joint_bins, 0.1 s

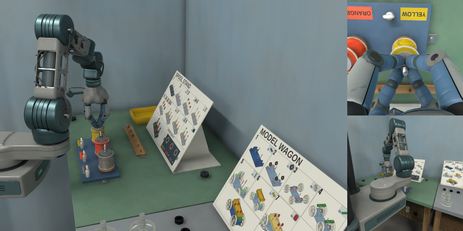R joints 2 -77 14 116 0 49 14, 314 327 907, 0 1 -100, 48 88 1, 11, tips 0 -14 157, 14 0 157, 0 15 157, -14 0 157. Torso joints 571. Base. Camera 579 -1131 1544, 3 92 -39, 100 -4 0

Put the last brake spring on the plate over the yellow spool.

128 128 129 128 128 127 128 0 128 128 128 128 128 128 128 128 128 128 128 128 128 128 128 128
